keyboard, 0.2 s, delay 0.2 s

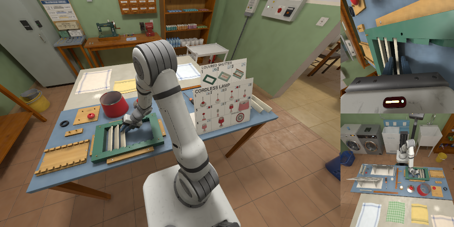R -296 620 401, -68 71 -21, 68 71 21, 22. Base. Camera 656, 0 75 66, 100 0 0

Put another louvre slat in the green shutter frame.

> d28 r25 w7 i2 q2
